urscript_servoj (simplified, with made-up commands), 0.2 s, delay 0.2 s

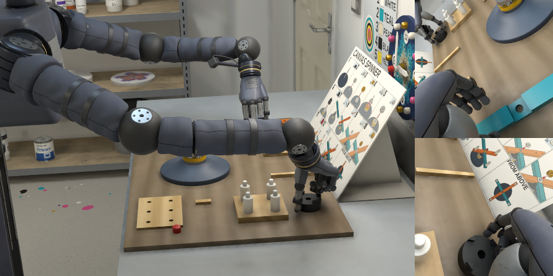R joints 66 33 -57 41 95 -65 -50, 690 -298 881, -8 8 -99, 70 72 0, 46, tips 15 5 125, 15 89 126, 6 43 74, -10 40 66, -22 39 59. L joints 64 30 -61 66 96 -76 -67, 608 141 907, 4 0 -100, 4 100 0, 40, tips 15 -19 124, 21 -74 126, 4 -74 125, -12 -75 122, -27 -77 109. Torso joints 709. Base. Camera 409 -1687 1569, 4 93 -35, 100 -6 -4
right: servoj([1.1499, 0.5825, -1.0023, 0.7081, 1.6567, -1.1375, -0.8662])
right: rq_move(132)
right: set_thumb([0.015, 0.005, 0.125])
right: set_index([0.015, 0.089, 0.126])
right: set_middle([0.006, 0.043, 0.074])
right: set_ring([-0.010, 0.040, 0.066])
right: set_little([-0.022, 0.039, 0.059])
left: servoj([1.1192, 0.5301, -1.0588, 1.1481, 1.6758, -1.3334, -1.1771])
left: rq_move(149)
left: set_thumb([0.015, -0.019, 0.124])
left: set_index([0.021, -0.074, 0.126])
left: set_middle([0.004, -0.074, 0.125])
left: set_ring([-0.012, -0.075, 0.122])
left: set_little([-0.027, -0.077, 0.109])
set_torso([0.709])
set_base([0.000, 0.000, 0.0000])

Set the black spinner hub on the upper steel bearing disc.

right: servoj([1.1464, 0.5843, -1.0014, 0.7112, 1.6557, -1.1341, -0.8664])
right: rq_move(162)
right: set_thumb([0.015, 0.012, 0.125])
right: set_index([0.015, 0.081, 0.126])
right: set_middle([0.006, 0.043, 0.073])
right: set_little([-0.021, 0.039, 0.059])
left: rq_move(148)
left: set_index([0.021, -0.075, 0.126])
left: set_middle([0.004, -0.075, 0.125])
set_base([0.000, 0.000, 0.0004])
